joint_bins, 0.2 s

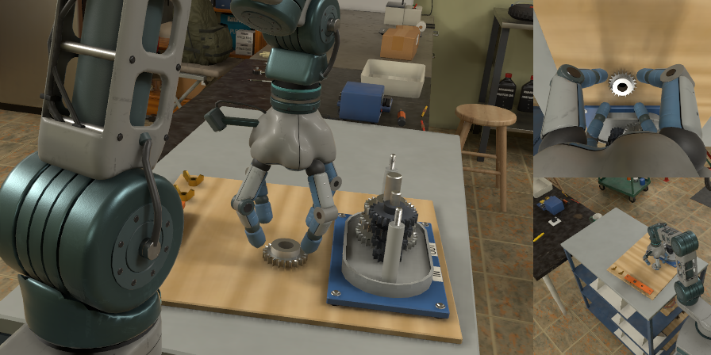R joints 11 15 8 116 0 57 21, 521 -171 57, 0 0 -100, 68 -73 0, 71, tips 0 -45 158, 45 0 157, 0 45 157, -45 0 158. Torso joints 580. Base. Camera -221 -210 436, 92 8 -39, 11 -99 5

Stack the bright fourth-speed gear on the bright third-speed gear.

128 128 133 132 128 119 128 98 128 132 128 124 128 128 128 124 128 132 128 128 128 128 128 128
